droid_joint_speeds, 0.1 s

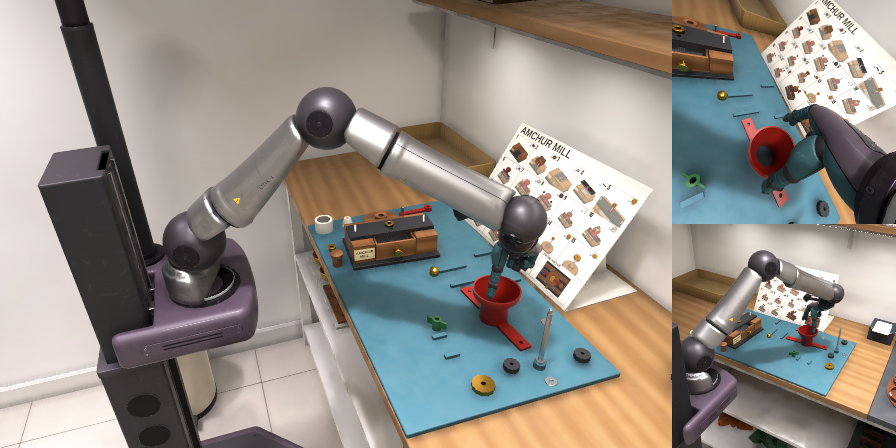R joints 20 49 -13 68 52 68 -91, 626 -154 120, -9 10 -99, 73 69 0, 96, tips 15 -12 123, 24 104 125, 6 106 126, -10 40 66, -21 39 60. Torso joints 688. Base. Camera 113 -862 748, 22 83 -51, 96 -28 -5

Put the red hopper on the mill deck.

[0.01, 0.07, 0.02, 0.03, 0.03, -0.07, -0.07, 0.00, 0.000, 0.000, 0.000, 0.000, 0.000, 0.000, 0.000, 0.000, 0.000, 0.000, 0.000, 0.000, 0.000, 0.000, 0.000, 0.000, 0.000, 0.000, 0.00]
